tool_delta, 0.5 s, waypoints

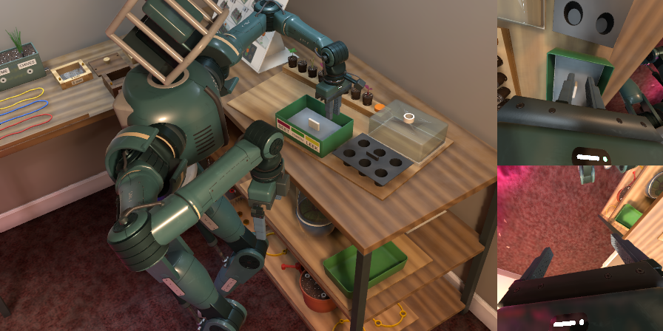R -21 890 823, 0 100 0, 31 0 95, 110. L 184 1056 1384, 0 100 -1, -75 -1 -66, 22. Base. Camera 1191, -5 67 74, 100 7 0

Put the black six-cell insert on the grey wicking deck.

R500500500 L672499498500500503503 B500500500
